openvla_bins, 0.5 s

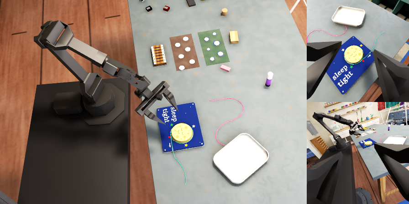R -22 397 1104, 10 -80 59, 99 4 -12, 66. L 58 49 1409, 68 69 24, -68 72 -12, 66. Camera 2197, -11 -53 -84

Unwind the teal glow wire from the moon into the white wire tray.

128 128 128 128 128 128 255 130 219 146 145 112 209 255
